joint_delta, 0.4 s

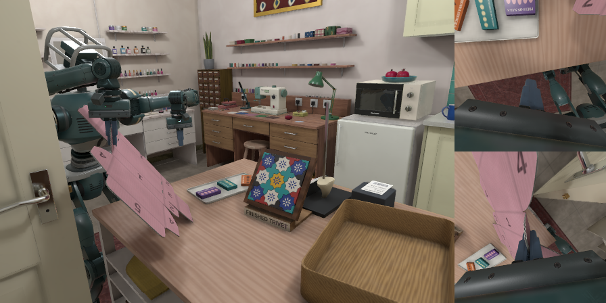R joints 119 19 -111 49 -64 103 -115, 576 -203 340, -4 -6 -100, -60 -79 7, 2. L joints 96 61 -86 120 98 -97 27, 385 240 201, 1 -1 -100, -55 -83 0, 0. Torso joints 354. Base. Camera 1399 -669 557, -60 74 -29, 78 62 -4

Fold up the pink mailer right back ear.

R531573525684497482472498 L500500500500500500501501 B500500500
